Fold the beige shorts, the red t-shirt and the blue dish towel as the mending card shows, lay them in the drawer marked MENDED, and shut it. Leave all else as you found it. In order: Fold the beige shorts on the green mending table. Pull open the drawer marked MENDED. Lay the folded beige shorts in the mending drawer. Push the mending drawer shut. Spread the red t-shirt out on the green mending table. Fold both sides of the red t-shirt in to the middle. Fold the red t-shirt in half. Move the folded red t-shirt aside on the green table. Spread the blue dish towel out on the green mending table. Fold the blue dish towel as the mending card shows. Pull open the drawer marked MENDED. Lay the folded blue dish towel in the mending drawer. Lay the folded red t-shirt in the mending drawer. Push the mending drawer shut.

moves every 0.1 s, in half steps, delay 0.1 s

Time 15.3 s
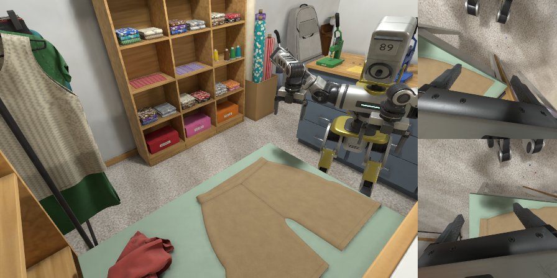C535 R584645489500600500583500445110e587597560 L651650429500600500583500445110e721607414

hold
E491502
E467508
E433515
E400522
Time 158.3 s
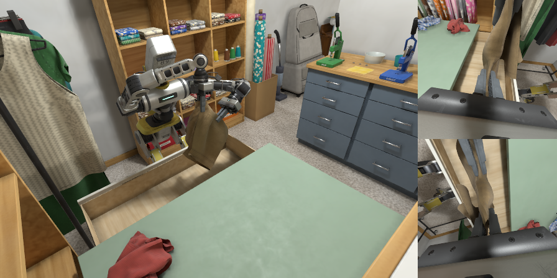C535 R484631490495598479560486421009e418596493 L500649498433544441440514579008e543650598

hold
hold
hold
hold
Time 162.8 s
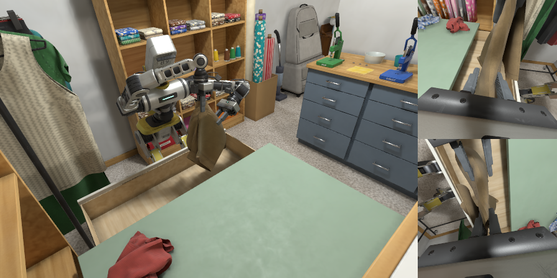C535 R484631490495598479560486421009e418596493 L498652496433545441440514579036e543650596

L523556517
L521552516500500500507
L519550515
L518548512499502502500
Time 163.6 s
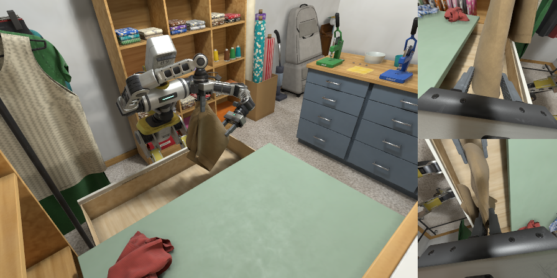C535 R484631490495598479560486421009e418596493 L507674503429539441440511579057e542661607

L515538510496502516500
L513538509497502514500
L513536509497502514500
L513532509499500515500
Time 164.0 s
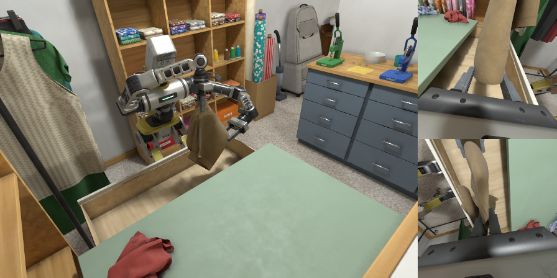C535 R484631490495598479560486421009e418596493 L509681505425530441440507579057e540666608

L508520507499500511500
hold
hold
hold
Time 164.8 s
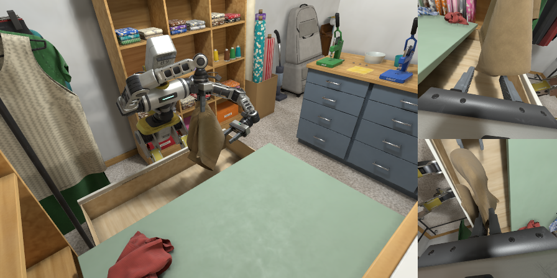C535 R484631490495598479560486421009e418596493 L511684506423525441440504580057e539669609

hold
hold
hold
hold
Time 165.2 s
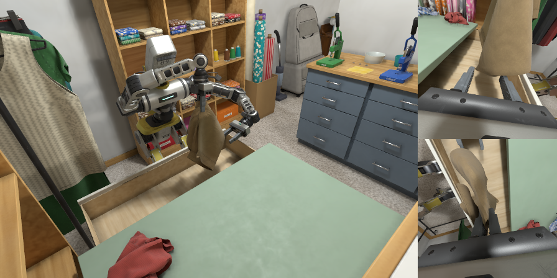C535 R484631490495598479560486421009e418596493 L511684506424525441440504580057e539669609

hold
hold
hold
hold
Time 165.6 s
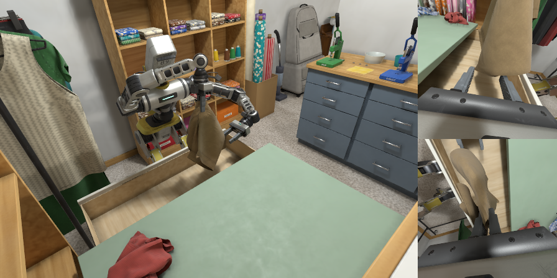C535 R484631490495598479560486421009e418596493 L511684506424525441440504580057e539669609

hold
hold
hold
hold
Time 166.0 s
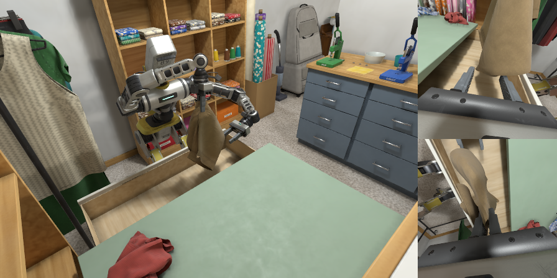C535 R484631490495598479560486421009e418596493 L511684506424525441440504580057e539669609

hold
hold
hold
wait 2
L521496516500500500504
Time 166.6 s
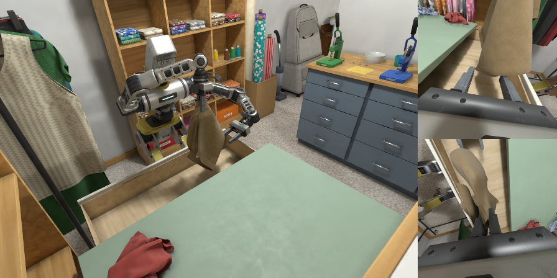C535 R484631490495598479560486421009e418596493 L511684506424525441440504580057e539669609

L542490532500500500509
L548486537
L542486532500500500504
L532488524
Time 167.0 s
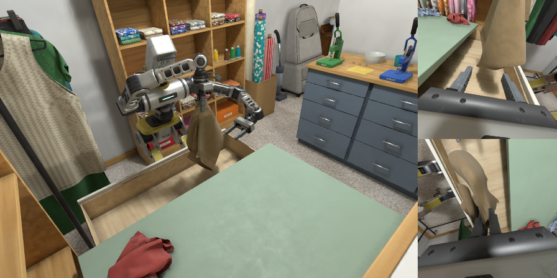C535 R484631490495598479560486421009e418596493 L520682513424525441439503580070e539666614

R500500500500502500500 L523488517500500500506
R500500500499510502500e501490510 L509488509496494498500e502484522
R500498500499518502500e506486519 L503488504494486494506
R500496500500522500500 L499488502494482494500
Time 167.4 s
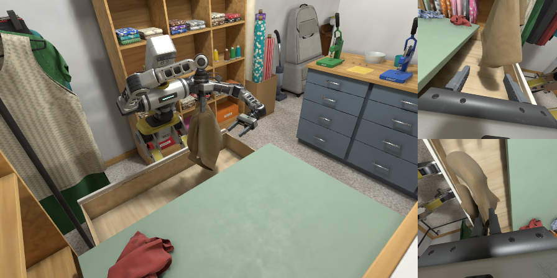C535 R484631490493597479556486418009e418596494 L523680515426525438437505577082e540664616

R500498500501524498500e503490515 L498488499493480496506
R500500500500524500500 L496488498493480496500
R499498502500524500500 L496488500493482496505
R500498500500524500500 L494490499493482496500
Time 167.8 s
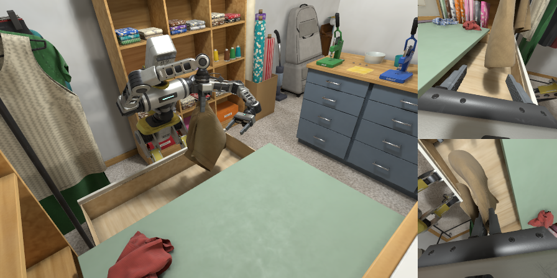C535 R484631490489598481539486409009e419594498 L522677515438524426426512566093e539661626

R500498500500522500500 L492488498493482496506
R499498502500522500500 L490488497493482496500
R500500500500524500500 L489488494493482496506
R500500500500524500500 L486490492493482496500
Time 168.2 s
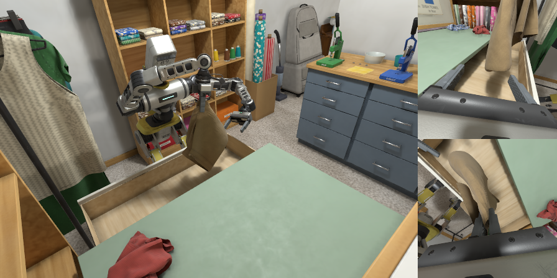C535 R484631490486598482525486404009e421594499 L520675514448522418419517556105e538659630

R500498500500524500500 L486490492494482494506
R498498499498524499500 L481490490494482494500
R500498500498522499500 L479490489493482496500
R500498500500512500500
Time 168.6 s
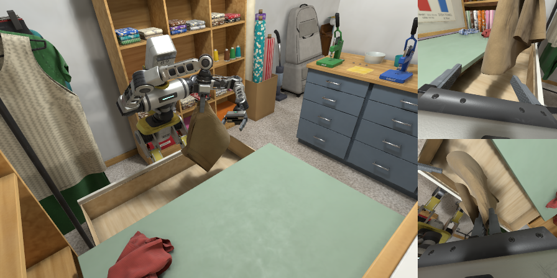C535 R484631490484597485507486401009e422595499 L517673512460520410413522544110e537657633

L496498498498496499500
hold
R499498502500500500500
hold
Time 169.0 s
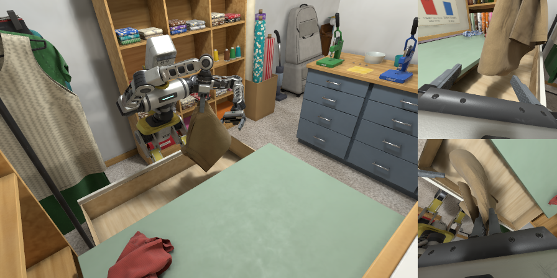C535 R484631490483597485504486401009e423595500 L516672511463518409412524540110e537656634

R500498500
hold
hold
hold
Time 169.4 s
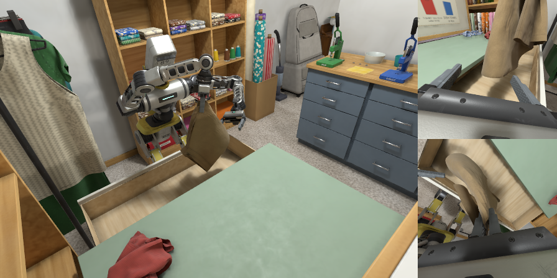C535 R484631490483597485504486401009e423595500 L516672512463518409412524540110e537656634

hold
hold
hold
hold
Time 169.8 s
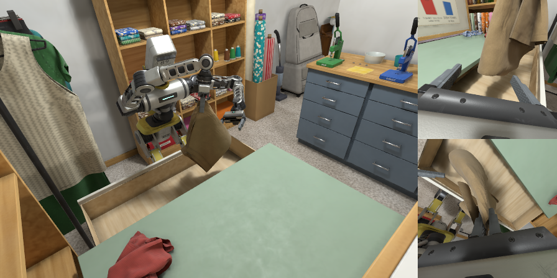C535 R484631490483597485504486401009e423595500 L516672512463518409412524540110e537656634

hold
hold
hold
hold
